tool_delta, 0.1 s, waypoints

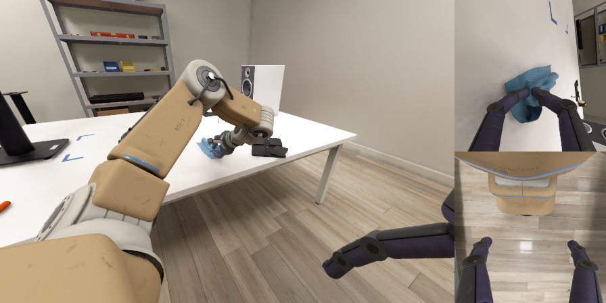R 141 175 29, -15 99 -8, -46 0 89, 126, tips 0 -74 146, 0 74 147. L -57 326 649, -50 58 65, -14 -79 60, 1, tips 0 9 146, 0 -9 147. Camera 361, 0 46 89, 100 0 0

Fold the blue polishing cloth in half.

R500500500500499500500 L499504502495493516499t500499499i500501500
